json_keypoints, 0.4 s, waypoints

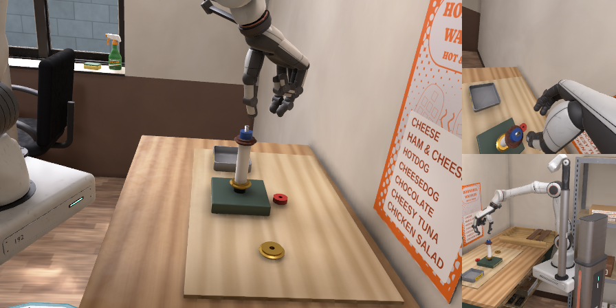R 545 329 1077, -1 1 -100, 56 83 0, 52, tips 22 30 177, 33 103 178, 9 103 178, -14 57 94, -30 55 84. Camera 742 -517 1321, -28 88 -39, 94 34 9
{"arm": {"points": [546.5, 327.4, 1196.7, 524.7, 299.0, 1076.7, 565.0, 358.6, 1076.8], "thumb": [21.8, 29.8, 176.7], "index": [33.3, 102.8, 178.2], "middle": [9.2, 103.2, 177.8], "ring": [-14.1, 57.0, 93.9], "little": [-30.3, 55.4, 84.2]}}

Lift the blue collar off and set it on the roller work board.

{"arm": {"points": [510.0, 313.4, 1196.3, 483.5, 287.9, 1076.6, 532.8, 339.9, 1076.1], "thumb": [22.0, 30.5, 176.7], "index": [33.3, 102.7, 178.2], "middle": [9.2, 102.7, 177.7], "ring": [-14.2, 56.9, 93.3], "little": [-29.9, 55.4, 84.1]}}
